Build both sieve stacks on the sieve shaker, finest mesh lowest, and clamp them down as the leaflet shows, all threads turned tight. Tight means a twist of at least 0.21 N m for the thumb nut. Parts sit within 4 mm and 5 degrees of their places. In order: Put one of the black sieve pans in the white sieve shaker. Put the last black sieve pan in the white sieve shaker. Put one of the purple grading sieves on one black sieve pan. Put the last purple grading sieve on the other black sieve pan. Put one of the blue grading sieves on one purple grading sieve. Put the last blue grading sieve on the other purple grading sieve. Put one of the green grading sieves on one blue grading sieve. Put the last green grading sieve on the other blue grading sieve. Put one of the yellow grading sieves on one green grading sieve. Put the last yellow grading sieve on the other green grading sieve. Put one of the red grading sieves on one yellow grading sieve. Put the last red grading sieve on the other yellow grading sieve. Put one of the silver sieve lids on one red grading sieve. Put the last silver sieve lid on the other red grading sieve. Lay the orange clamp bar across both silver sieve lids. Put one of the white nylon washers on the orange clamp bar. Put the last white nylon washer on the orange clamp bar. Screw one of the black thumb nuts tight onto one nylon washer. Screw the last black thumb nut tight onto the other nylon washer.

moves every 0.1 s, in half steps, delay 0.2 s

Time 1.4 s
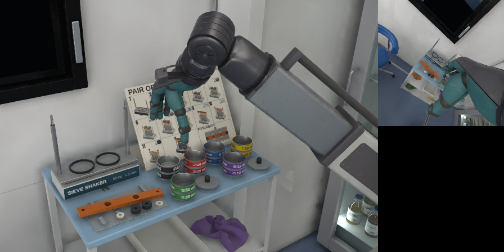C527 R490594438500600500447500585093t515490622i521603619m504605623r487605619l472601598e527559418

R501500504
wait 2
R500500503e500498497
Re499498498
Re500498497
Re502498499
R503502503e503498497
Re503496500
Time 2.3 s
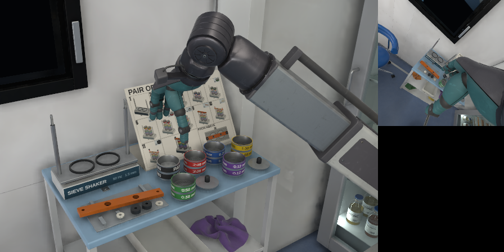C527 R490594437500600500447500585093t515490622i521603619m504605623r487605619l472601598e527559418

Re503496500
Re502496499
Re502496499
Re502494499
Re503494500
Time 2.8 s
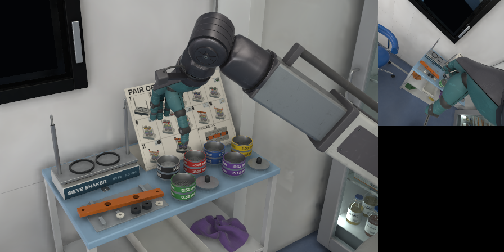C527 R490594437500600500447500585093t515490622i521603619m504605623r487605619l472601598e528558418

Re502494499
Re502494499
Re503492497
Re503494500
R501498504e502494499
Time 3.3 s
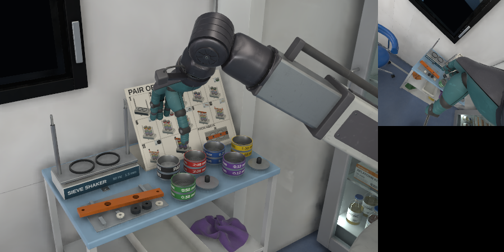C527 R490594437500600500447500585093t515490622i521603619m504605623r487605619l472601598e529556418

Re500496500
R500496503e500494500
Re499496498
hold
hold
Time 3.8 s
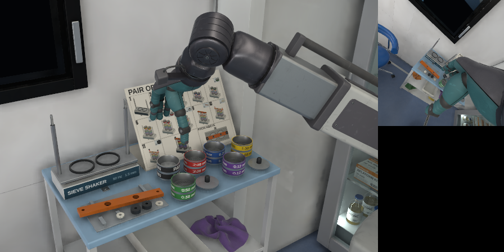C527 R490594437500600500447500585093t515490622i521603619m504605623r487605619l472601598e530555418

hold
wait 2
B500500499
B500503494
B499508484
B498514473
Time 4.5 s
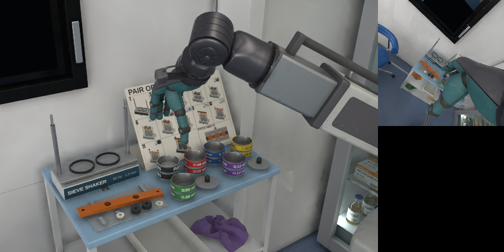C527 R490594438500600500447500585093t515490622i521603619m504605623r487605619l472601598e529555418

B498519463
B497523453
B497528443
B497532435
B497537430
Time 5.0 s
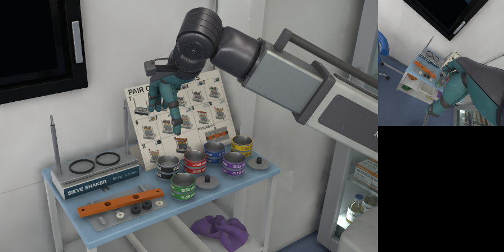C527 R487594451500600500458500591093t515490622i521603619m504605623r487605619l472601598e523555429

B497540424
B497541419
B497540417
B497541417
B497540417
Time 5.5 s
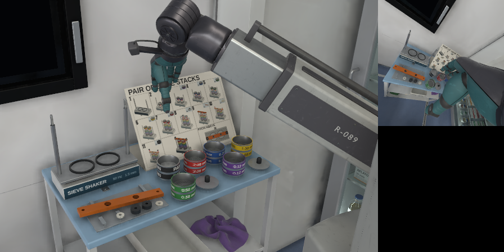C527 R485594480500600500484500599093t515490622i521603619m504605623r487605619l472601598e517554451

R498502501 B497539419
B497537424
B497535430
B497532436
B498527444
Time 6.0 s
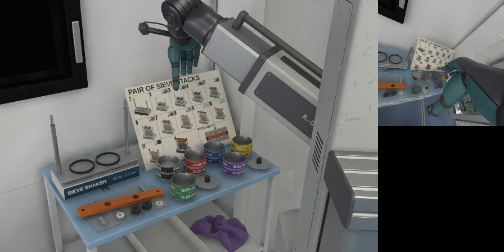C527 R495594512500600500512500599093t515490622i521603619m504605623r487605619l472602598e513555473

B498523453
B498518463
B498513474
B499507485
hold
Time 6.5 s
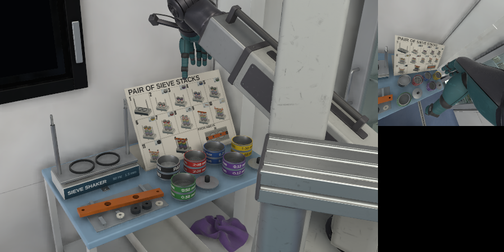C527 R503594529500600500529500596093t515490622i521603619m504605623r487605619l472602598e514555486

hold
hold
hold
hold
Rr500499500
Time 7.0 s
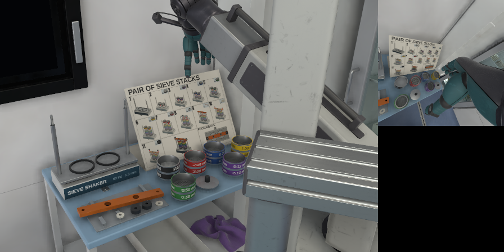C527 R504594530500600500531500595093t515490622i521603619m504605623r487605619l472602598e514555487

Ri501500500m501500500r500485503l500495503
Ri502500500r500456498l502473507
Ri502500500m502500500r503436474l506447497
Rr504447459l509443475
Rr503474467l508462468
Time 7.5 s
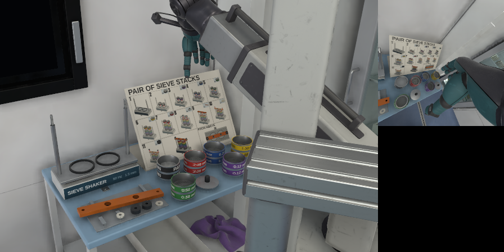C527 R504594530500600500531500595093t515490622i523603619m505605623r487573621l473583605e514555487

Rr501492481l504485479
Rr500498494l502496489
R504502502r500499495l502498494
R499514506r500499498l502499497
R496532511r500500498l501500499
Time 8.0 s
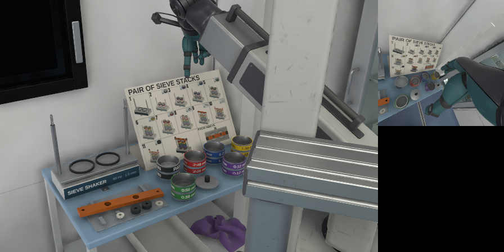C527 R504594530500600500531500595093t515490622i523603619m506605623r491532580l481533573e514555487

R490556519500492500500
R488574526500482500500
R485588528500472500500l501500500
R483596530501468502500
R483600530501468502500
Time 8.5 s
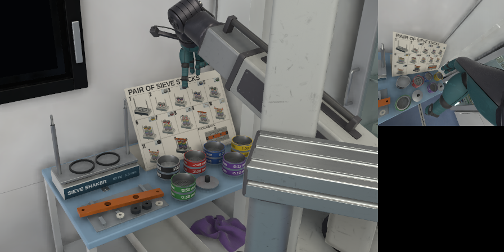C527 R501607534501600500523500597093t515490622i523603619m506605623r491532578l481532571e514568490

R483600530501466502500
R483600530500466503500
R483600530500466503500
R482598531501468502500
R482598531501468502500
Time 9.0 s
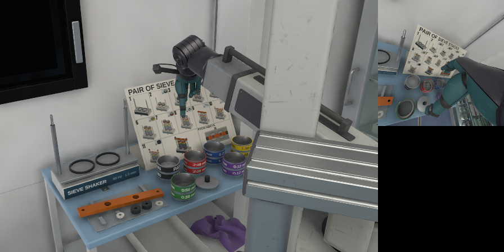C527 R496633542500600499493501600093t515490622i523603619m506605623r491532578l481532571e517590496

R482600531501466502500
R482600531501466502500
R482600531501466502500
R484598531501468502500
R485592528501472502500
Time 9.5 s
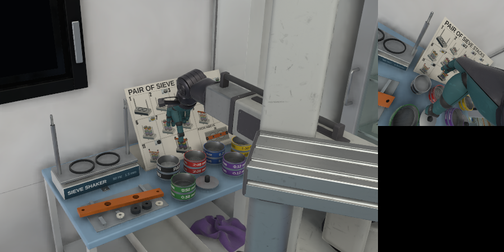C527 R490659549501600500464500593093t515490622i523603619m506605623r491532578l481532571e518611506

R486582524501476502500
R490564519498484501500
R495544512
R498524507
hold
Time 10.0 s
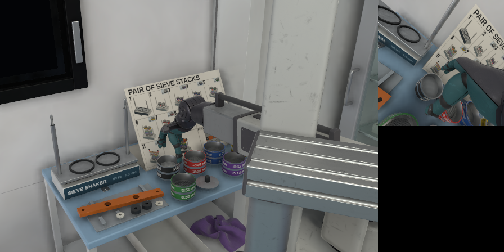C527 R486680555500600499446501584093t515490622i523603619m506605623r491532578l481532571e518627514

hold
hold
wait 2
R505500503
hold
hold
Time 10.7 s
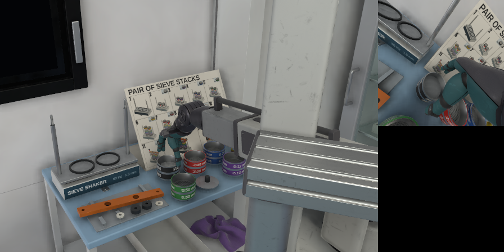C527 R486682556500600499446501584093t515490622i523603619m506605623r491532578l481532571e518628514

hold
R498516504
R495532509
R496536508
R500530503
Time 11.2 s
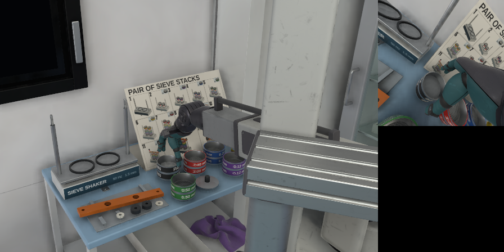C527 R486684556500600499446501584093t515490622i523603619m506605623r491532578l481532571e517631515

R503518500
hold
hold
hold
Rt500504500i500497501m500497500
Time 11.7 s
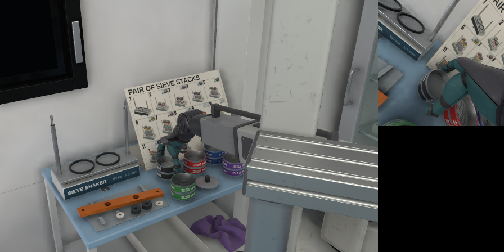C527 R485689557500600499446501584093t515490622i523603619m506605623r491532578l481532571e517634516

Rt500507500i500494502m500493500
Rt500510500i500492503m500490500
Rt500510500i500492502m500489500
Rt500505500i500496501m500495500
Ri500502500m500495500
Rt500506500i500499500m500498500r500499499l501500499
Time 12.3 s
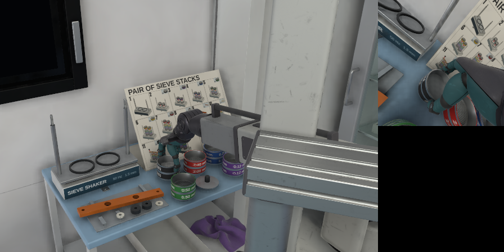C527 R485689557500600499446501584078t515501622i523595622m506593623r491532578l481532571e517634516

Rt500513500i500494501m500495500r500499496l501499497
Rt501519500i500490502m500492500l502499496
Rr500499496l502499496
R500490500t501520499i499488502m500489499r500499496l502500496
R497472500t501521498i499487502m500489499r500499496l502500496
R485456494t501522498r500499496l501500496
R463450484r500499496l501499496
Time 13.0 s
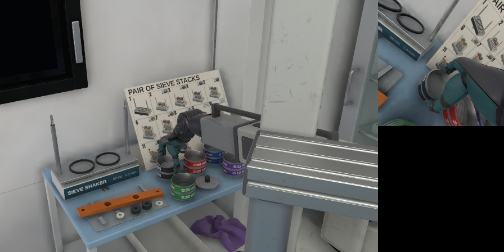C527 R485688557500600499446501584074t515503622i524594622m506590623r491530573l483531564e517632515

R440454475i499489501r500499496l500500496
R422462466r500499496
R410468463t502522498r500500496l500500498
R404474466t502518499i499493501m500492499r500500496l500500498
R402478472t501514500i499495501m500494500r500500496
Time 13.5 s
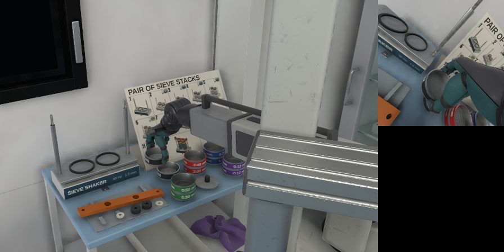C527 R471677551500600500446501584073t515503622i524593622m506590623r492529568l483531558e502624510

R400482477t501511500i499496501m500496500
R398486483t500508500i499496501m500497500r500501498l501500502
R397490492i500496501r500501500l501500504
R397494498t500511500i500493502m500495500r500501502l501500505
R396498500t500517499i499490501m500492499r500500501
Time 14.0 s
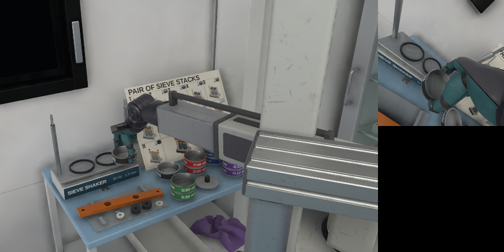C527 R444673544501600499446501584075t516502622i523595622m506590623r492529565l483531557e478620507

R402500504t501522499i499489502m500489499r500500498l501500501
R410504505t501523498r500500496l501500499
R430510504t501519499i499492501m501492499l500501498
R456516503501500502500t501520499i499491502r500500496
R478514502t501522498i499490501m500491499
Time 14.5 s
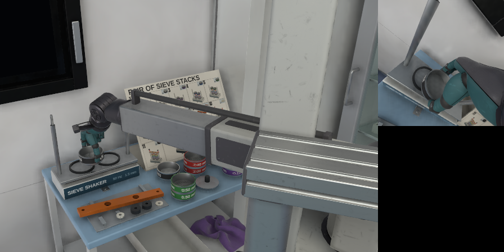C527 R418674544501600499446501584074t515502622i524593622m506589623r492529566l483531558e455622508

hold
hold
Rt501519499i499491502m501491500l501500500
Rt501514500i499494502m501494500
Rt500511500i499495501m501495500
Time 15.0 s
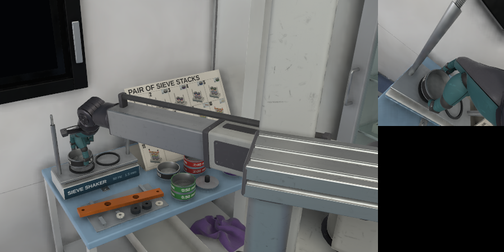C527 R414676545500600500446500584073t515503622i524593622m506590623r492529564l483531557e452624508

Rt501512500i499493502m500494500l501500502
R503502503t501520499i499490502m500491499r499500500
R504508505t501523498i499489502m500490499r499500499
R504514505l500500501
R503514503r500500498
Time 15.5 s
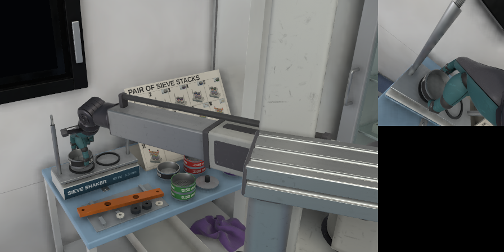C527 R414677545500600500446500584074t515502622i524593622m506589623r492529565l483531557e452625509

R503514503l501500500
R501512502
R503510500
hold
hold
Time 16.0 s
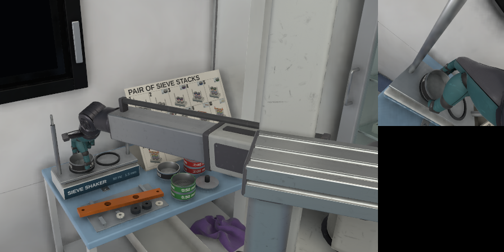C527 R414681545500600500446500584074t515502622i524593622m506589623r492529564l483531557e452628509

Rt501517499i499492501m500493499
R503502500t500506500i500497500m500498500r500500499
Rt500499500i500501500m500501500r500500501l500500501
R503498500r499500500l499500500
R504482502t500499500r500500499l501500500
R510464499t500499500i500501500m500501500r500500499l501500500
R528454500t500497500i500503499m500503500
R551456499t500494500i500506499m500509500r500500503l500500504
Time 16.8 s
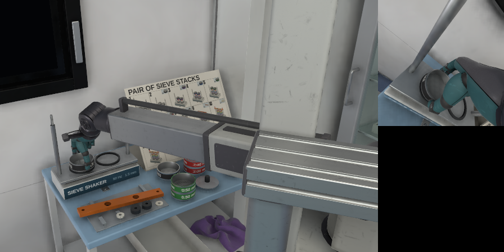C527 R414679545500600500446500584078t515500622i524595622m506591623r492529564l483531556e453625509

R577468499t500492500i500507498m500512500r499501506l500500505
R598478499t500492500m500510500l500501509
R608490499t500495500l500500505
R612500500r500501503l500500506
R612510506r500501503l500500505
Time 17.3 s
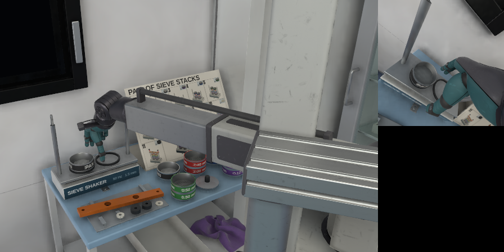C527 R432670545500600500446500584093t515491622i524603619m506604623r492530571l482531563e472619507

R611516512r500501503
R609524519r500501503
R604532525l500501502
R601540531r500500502l500501502
R595544536
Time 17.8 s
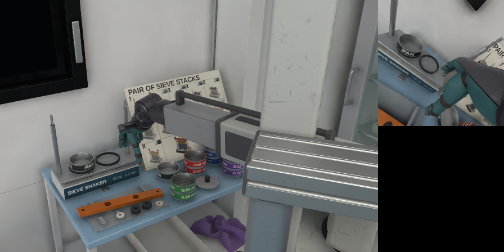C527 R460674547500600500446500584093t515490622i524603619m506605623r492531576l482531568e498623508

R588544534l500501502
R577540533
R559534524
R540526516
R520514509
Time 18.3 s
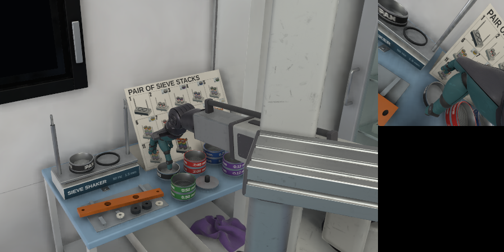C527 R482685555500600500446500584093t515490622i524603619m506605623r492531578l482532570e515632514

hold
R501500502
hold
hold
R500518500
R500536500
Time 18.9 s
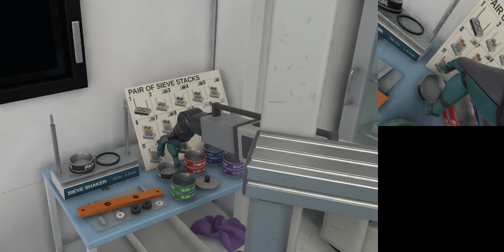C527 R485688557500600500446500584093t515490622i524603619m506605623r492531578l481532571e517633515

R501540502
R501534502
R503520500
R503506500
hold
